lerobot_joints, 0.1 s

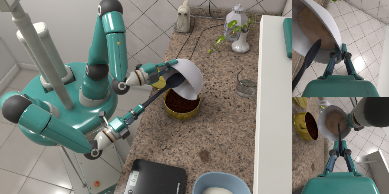R joints -28 53 97 96 71 -55, 416 252 203, -22 97 12, 3 -11 99, 7. L joints -5 5 136 -101 106 68, 345 453 282, 5 100 -1, -33 2 94, 6. Torso joints 547. Camera 960 66 989, -58 23 -78, 47 88 -9
{"right_j1.pos": -28.1, "right_j2.pos": 53.0, "right_j3.pos": 97.1, "right_j4.pos": 96.4, "right_j5.pos": 71.5, "right_j6.pos": -54.9, "right_grip.pos": 7, "left_j1.pos": -4.7, "left_j2.pos": 5.5, "left_j3.pos": 135.7, "left_j4.pos": -101.1, "left_j5.pos": 106.3, "left_j6.pos": 68.0, "left_grip.pos": 6, "t1.pos": 546.7}

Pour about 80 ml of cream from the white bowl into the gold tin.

{"right_j1.pos": -32.2, "right_j2.pos": 55.4, "right_j3.pos": 94.3, "right_j4.pos": 100.6, "right_j5.pos": 70.3, "right_j6.pos": -55.2, "right_grip.pos": 1, "left_j1.pos": -4.7, "left_j2.pos": 5.7, "left_j3.pos": 135.8, "left_j4.pos": -101.3, "left_j5.pos": 106.7, "left_j6.pos": 68.3, "left_grip.pos": 0, "t1.pos": 546.9}
